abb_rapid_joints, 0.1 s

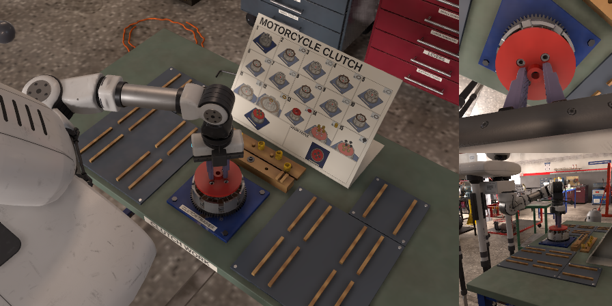R joints -66 103 75 128 71 94 71, 599 0 98, 1 1 -100, 71 -70 0, 22. Torso joints 574. Base. Camera 34 -474 1026, 51 40 -76, 62 -79 0
MoveAbsJ [-66.5,103.1,75.0,128.1,70.9,93.6,70.6], vmax, fine, tool0;
g_MoveTo 22.4;
Set_torso [573.9];
Set_base [0.0,0.0,0.0];

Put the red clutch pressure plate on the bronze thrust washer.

MoveAbsJ [-66.5,102.5,76.1,128.6,72.1,93.0,70.4], vmax, fine, tool0;
g_MoveTo 0.0;
Set_base [0.0,-0.1,0.0];
